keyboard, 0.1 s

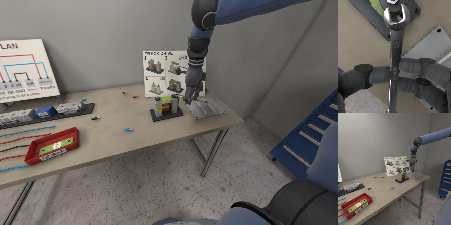R 111 327 483, 2 100 4, 48 -5 88, 7, tips 0 -16 157, 15 14 159, -15 14 159. Base. Head -14 40. Camera 433, 0 64 76, 100 0 0

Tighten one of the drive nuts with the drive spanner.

> a2 x7
